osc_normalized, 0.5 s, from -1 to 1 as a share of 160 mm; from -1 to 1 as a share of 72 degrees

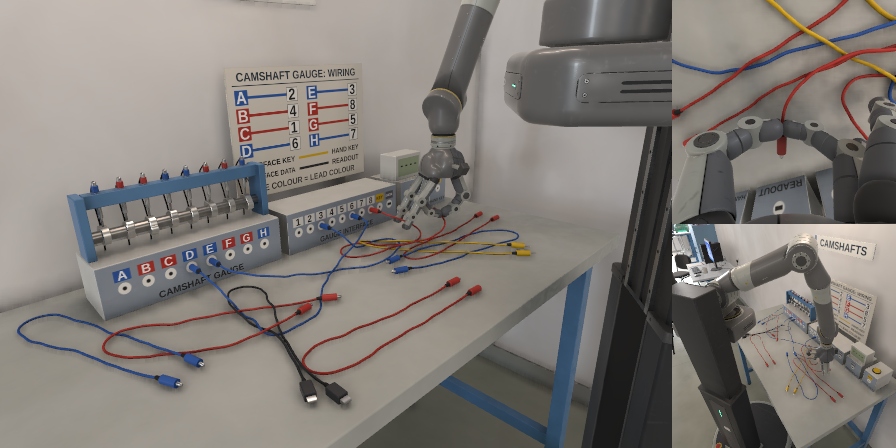R 263 -425 891, -1 0 -100, 86 51 -1, 0, tips 0 -13 159, 30 107 171, 0 7 161, -30 104 172. Base. Camera 230 698 1255, 25 -91 -33, -97 -25 -4

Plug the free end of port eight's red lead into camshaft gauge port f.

[0.085, -0.059, -0.118, 0.000, 0.000, 0.000, 1.00, 0.000, 0.000, 0.000, 0.000, -0.028, 0.018, 0.000, 0.000, 0.000, 0.000, -0.049, 0.022, 0.000, 0.000, 0.000]
